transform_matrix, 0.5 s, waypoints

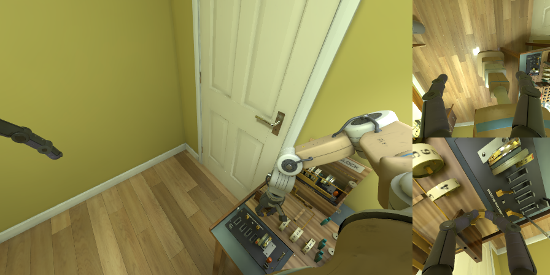R 248 -417 51, 0 0 -100, 40 92 0, 6, tips 0 -11 146, 0 12 147. L 400 160 530, 0 0 -100, 0 -100 0, 126, tips 0 75 146, 0 -74 147. Base. Head -30 40. Camera 89 -45 739, 66 -38 -65, -50 -87 0
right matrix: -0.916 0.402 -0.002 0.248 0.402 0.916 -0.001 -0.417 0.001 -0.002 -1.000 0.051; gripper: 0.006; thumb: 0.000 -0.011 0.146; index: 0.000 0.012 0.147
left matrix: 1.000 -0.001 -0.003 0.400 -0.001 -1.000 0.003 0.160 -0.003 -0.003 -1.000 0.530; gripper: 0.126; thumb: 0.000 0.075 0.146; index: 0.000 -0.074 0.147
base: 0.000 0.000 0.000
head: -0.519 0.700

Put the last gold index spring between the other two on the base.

right matrix: -0.869 -0.495 -0.002 0.250 -0.495 0.869 0.000 -0.404 0.002 0.001 -1.000 0.051; gripper: 0.000; thumb: 0.000 0.001 0.141; index: 0.000 -0.006 0.138
left matrix: 1.000 0.000 -0.002 0.400 0.000 -1.000 0.003 0.160 -0.002 -0.003 -1.000 0.530
base: 0.000 0.000 -0.001
head: -0.518 0.700
